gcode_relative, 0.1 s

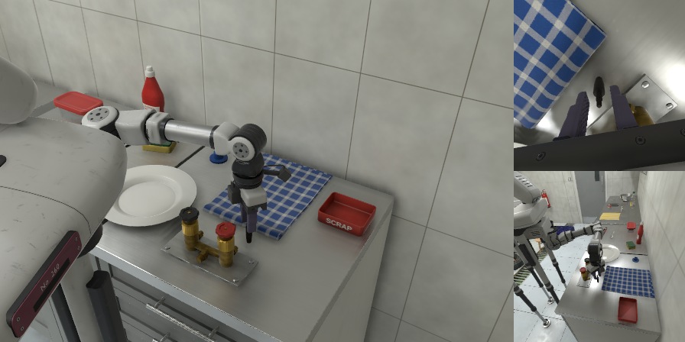R 543 -317 63, 0 -1 -100, -84 -55 1, 30. Base. Camera -333 -499 841, 80 15 -57, 19 -98 1

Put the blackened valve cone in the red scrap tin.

G91 G1 X0.0 Y0.0 Z0.0 A0.0 B0.0 C0.0 S0.0
